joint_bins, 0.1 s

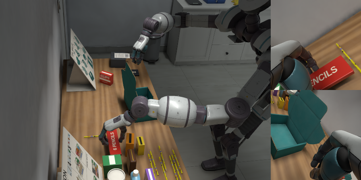R joints 76 62 -47 114 71 -60 7, 705 -250 188, 7 5 -100, 79 61 9, 4, tips 21 46 154, 30 70 154, 6 71 154. L joints 90 38 -59 62 54 -56 18, 982 337 79, 2 0 -100, -100 7 -2, 49, tips 21 -19 153, 29 -89 154, 5 -89 154. Torso joints 451. Base. Camera 1208 1431 1147, -23 -79 -56, -97 24 7

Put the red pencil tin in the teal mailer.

128 128 128 128 128 128 128 7 128 128 128 128 128 128 128 128 128 132 131 128 136 128 121 132 74 128 128 128 128 128 128 128 128 128 128 128 128 128
